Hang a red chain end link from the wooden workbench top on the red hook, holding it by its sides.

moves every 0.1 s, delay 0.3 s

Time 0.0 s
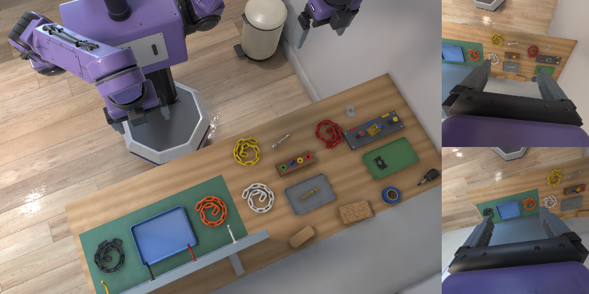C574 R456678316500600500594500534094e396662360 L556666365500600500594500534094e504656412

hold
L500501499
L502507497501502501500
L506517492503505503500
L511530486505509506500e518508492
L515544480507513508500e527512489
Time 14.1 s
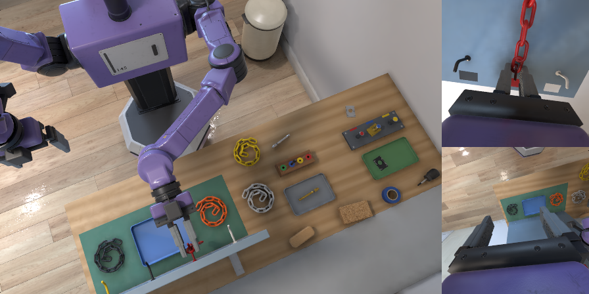C574 R402678297500600500594500534094e359659360 L484697244539521410592500539020e505697365

hold
hold
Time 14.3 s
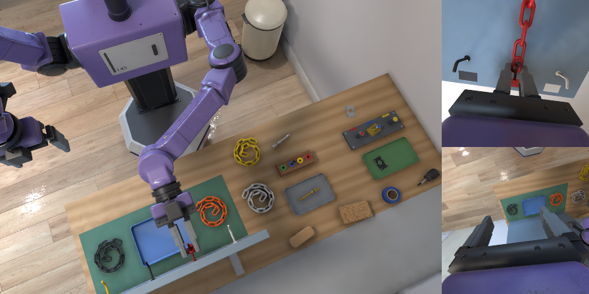C574 R402678297500600500594500534094e359659360 L484698244539521410592500539020e505697365

hold
hold
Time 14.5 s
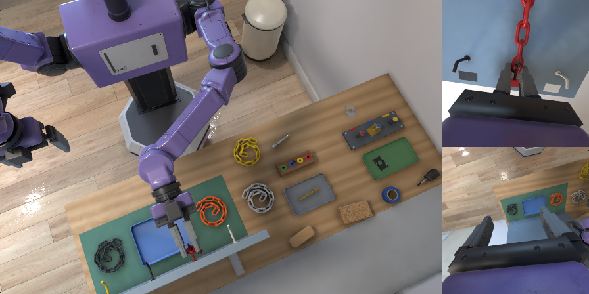C574 R402678297500600500594500534094e359659360 L484698244539521410592500539020e505697365

hold
hold
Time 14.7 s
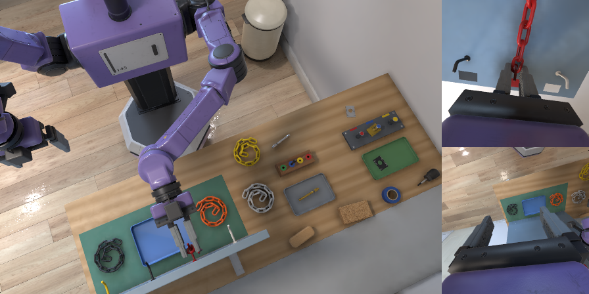C574 R402678297500600500594500534094e359659360 L484698244539521410592500539020e505697365

hold
hold
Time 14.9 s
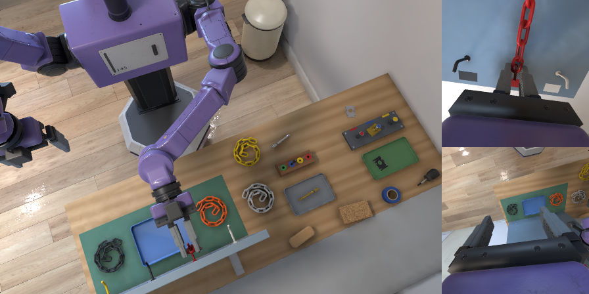C574 R402678297500600500594500534094e359659360 L484698244539521410592500539020e505697365

hold
hold
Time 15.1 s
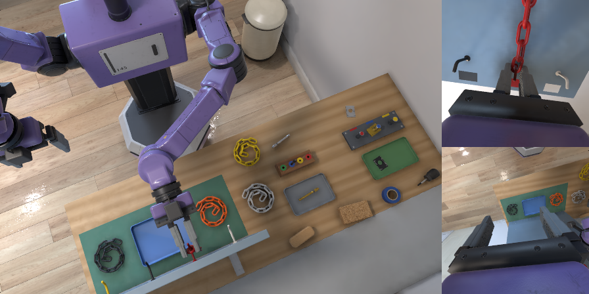C574 R402678297500600500594500534094e359659360 L484698244539521410592500539020e505697365

hold
hold
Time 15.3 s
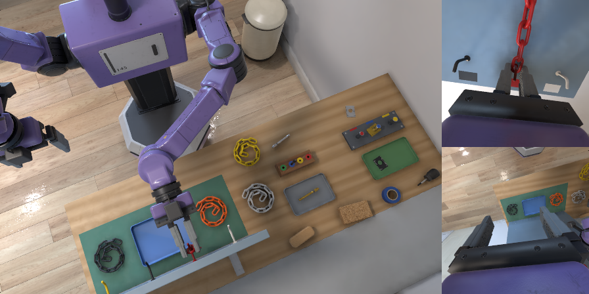C574 R402678297500600500594500534094e359659360 L484698244539521410592500539020e505697365

hold
hold
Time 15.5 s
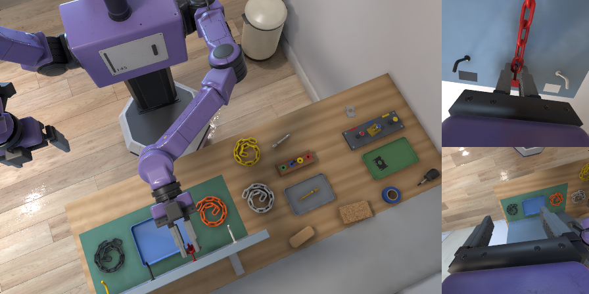C574 R402678297500600500594500534094e359659360 L484698244539521410592500539020e505697365

hold
hold
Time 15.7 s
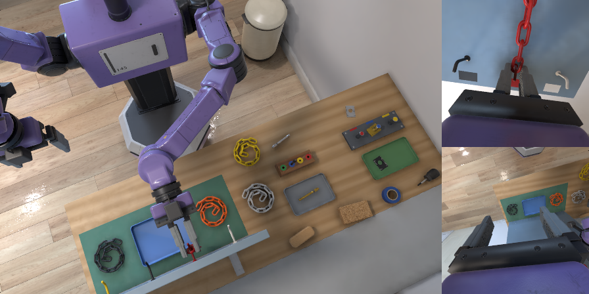C574 R402678297500600500594500534094e359659360 L484698244539521410592500539020e505697365

L500500500500500500532
hold
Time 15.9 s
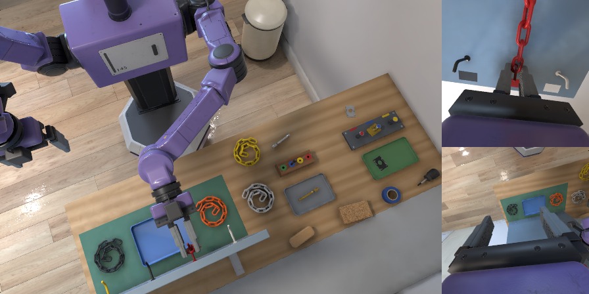C574 R402678297500600500594500534094e359659360 L484698244539521410592500539020e505697365

hold
L500500500
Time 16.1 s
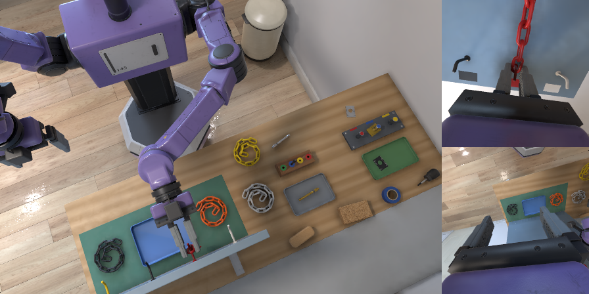C574 R402678297500600500594500534094e359659360 L484698244539521410592500539027e505697365

L499499503
L495497513
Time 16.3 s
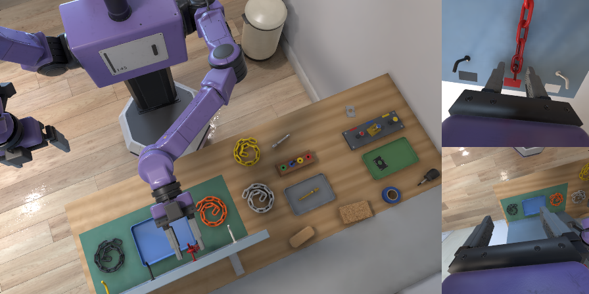C574 R402678297500600500594500534094e359659360 L484698244539521410592500539052e505697365

L490494524
L484491536e518489512
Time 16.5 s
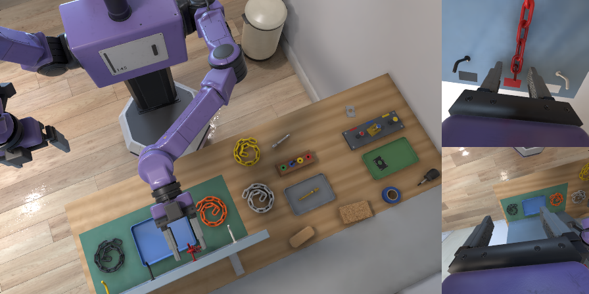C574 R402678297500600500594500534094e359659360 L484698244539521410592500539052e505697365

L482489543e519488513
L481489545e517487514
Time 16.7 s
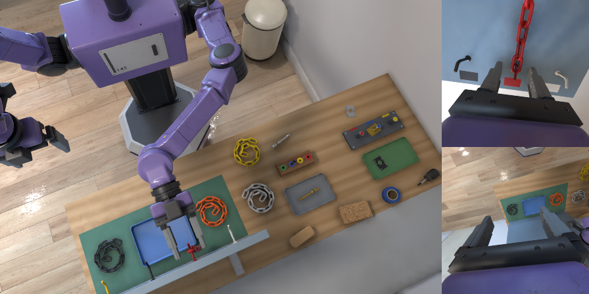C574 R402678297500600500594500534094e359659359 L482697248539521410592500539052e507695367

L482489542e512486513
L484492536e508489511
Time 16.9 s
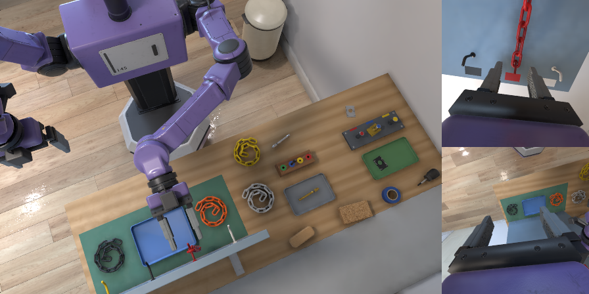C574 R402678297500600500594500534094e359658359 L480696253538520410592500539052e511693369

L488493528
L493496516
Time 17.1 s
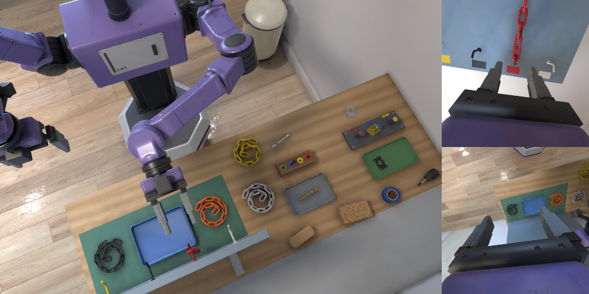C574 R402678297500600500594500534094e359658359 L476694262538520410592500539052e514690372

hold
hold
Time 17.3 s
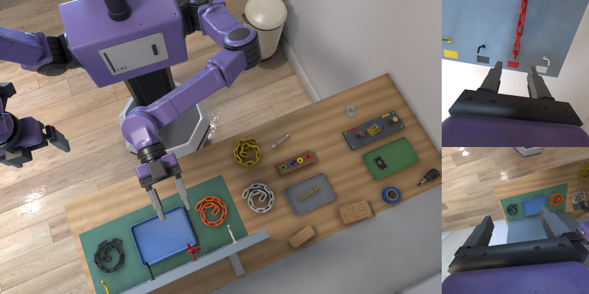C574 R402678297500600500594500534094e359658359 L473692269538520410592500539052e515689374

hold
hold
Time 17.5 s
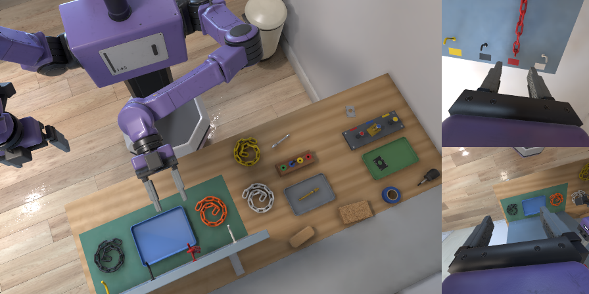C574 R402678297500600500594500534094e359658360 L472691271539520410592500539052e515688374

hold
hold
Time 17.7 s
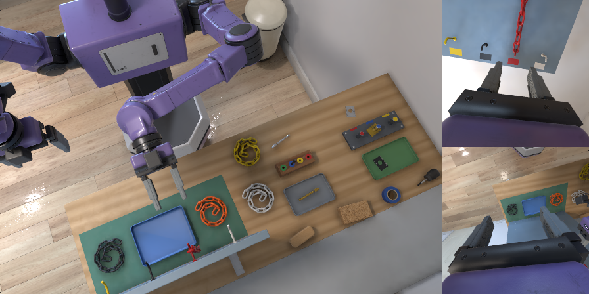C574 R402678297500600500594500534094e359658360 L472691271539521410592500539052e515688374

hold
hold
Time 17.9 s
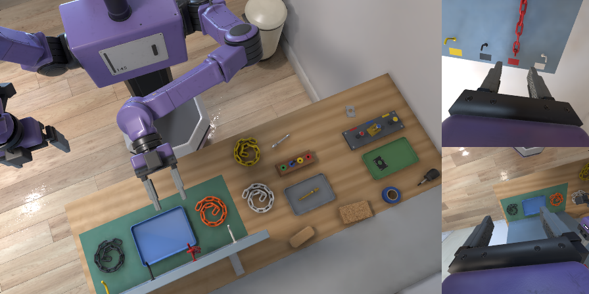C574 R402678297500600500594500534094e359658360 L472691271539521410592500539052e515688374

hold
hold
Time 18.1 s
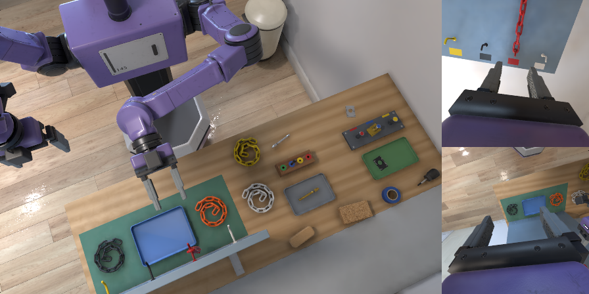C574 R402678297500600500594500534094e359658360 L472691271539521410592500539052e515688374

hold
hold
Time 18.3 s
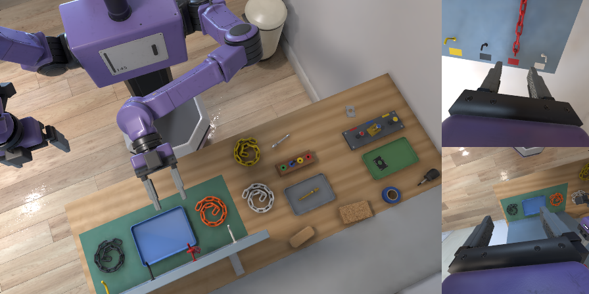C574 R402678297500600500594500534094e359658360 L472691271539521410592500539052e515688374

hold
hold
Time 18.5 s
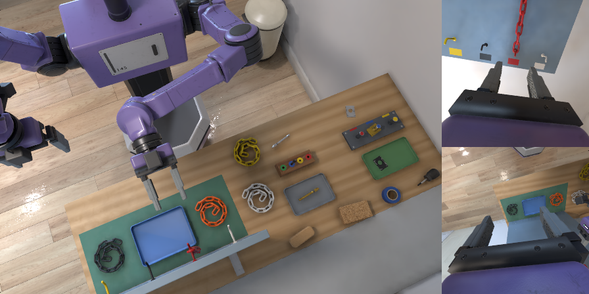C574 R402678297500600500594500534094e359658360 L472691271539521410592500539052e515688374

hold
hold
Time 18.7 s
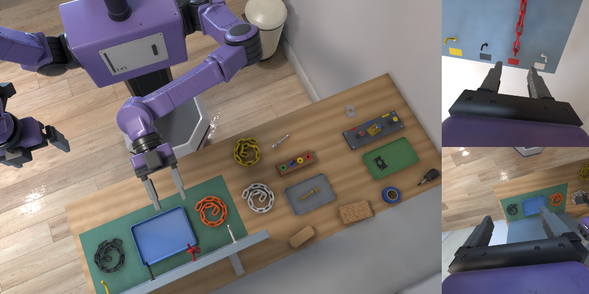C574 R402678297500600500594500534094e359658359 L472691271539521410592500539052e515688374

hold
hold
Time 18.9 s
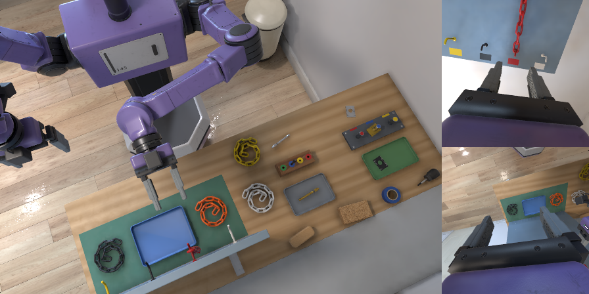C574 R402678297500600500594500534094e359658359 L472691271539521410592500539052e515688374

hold
hold
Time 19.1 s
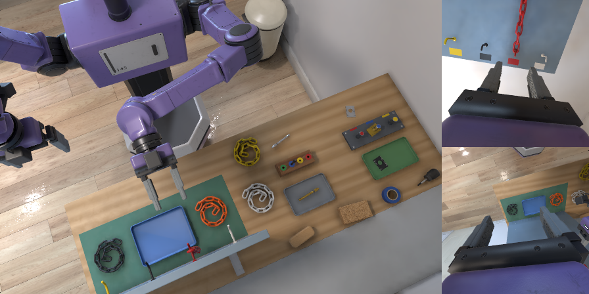C574 R402678297500600500594500534094e359658359 L472691271539521410592500539052e515688374

hold
hold
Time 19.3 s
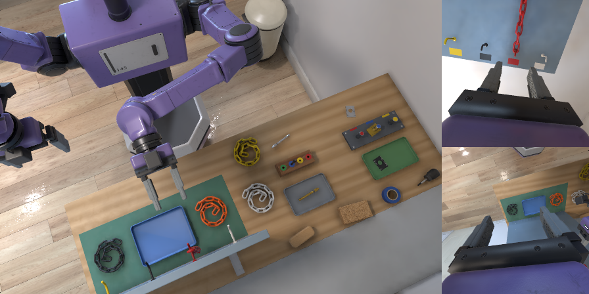C574 R402678297500600500594500534094e359658359 L472691271539521410592500539052e515688374

hold
hold
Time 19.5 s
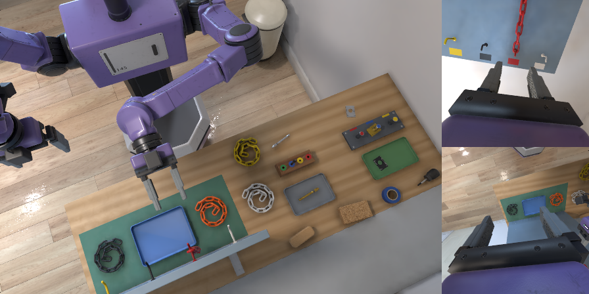C574 R402678297500600500594500534094e359658359 L472691271539521410592500539052e515688374

done
